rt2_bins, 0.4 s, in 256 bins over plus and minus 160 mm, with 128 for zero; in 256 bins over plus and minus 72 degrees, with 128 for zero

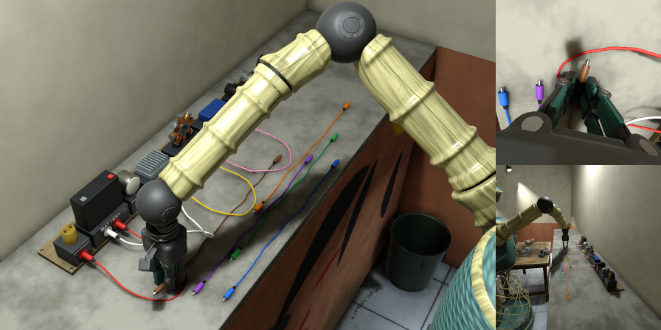R 731 17 1038, 0 0 -100, 96 -29 0, 20. Base. Camera 286 649 2053, 28 -68 -67, -92 -39 0

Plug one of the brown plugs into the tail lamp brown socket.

0 128 128 126 128 128 128 254 128 128 128
